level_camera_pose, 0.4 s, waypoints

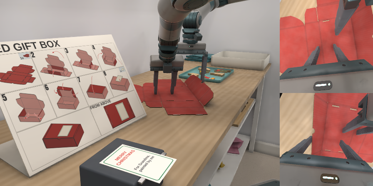R 216 263 1077, -1 100 -1, -100 -1 -2, 121. L 104 297 1019, -1 92 38, 100 0 2, 60. Base. Camera 315, 0 29 96, 100 0 0
R554566519499600499400499498121 L526574505499592538600500502060 B500500500

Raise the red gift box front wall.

R537565519497599488400497498119 L527577505499593538600500502060
